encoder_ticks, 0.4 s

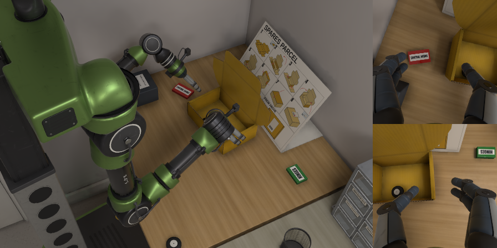R joints -4 -5 119 39 -79 86, 538 -126 899, 57 1 -82, 1 -100 -1, 64, tips 0 -41 146, 12 40 146, -12 40 146. L joints 2 -2 116 39 -83 90, 550 176 889, 48 5 -88, 12 -99 1, 110, tips 0 64 145, 12 -63 146, -12 -63 147. Torso joints 616. Base. Camera -122 -829 2121, 35 52 -78, 83 -55 0
2004,1986,3402,2492,1145,3022,64,0,-41,146,12,40,146,-12,40,146,2075,2025,3366,2486,1099,3075,110,0,64,145,12,-63,146,-12,-63,147,616,0,0,2048

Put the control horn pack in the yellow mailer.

2214,1954,3430,2606,1079,2818,64,0,-41,146,12,40,146,-12,40,146,2103,2147,3169,2468,1033,3232,109,0,64,145,12,-63,146,-12,-62,146,615,0,0,2048
